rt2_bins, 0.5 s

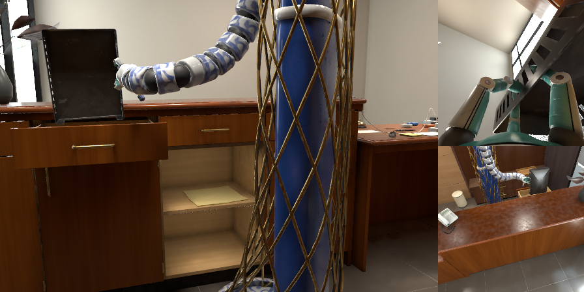R 610 -13 1076, 78 -61 15, 61 79 4, 46, tips 0 13 126, 29 25 147, -28 30 147. Camera -393 1058 1012, 47 -87 -16, -88 -48 -1

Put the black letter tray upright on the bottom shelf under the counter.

0 127 129 141 128 128 128 180 128 128 128 128 128 128 128 128 128
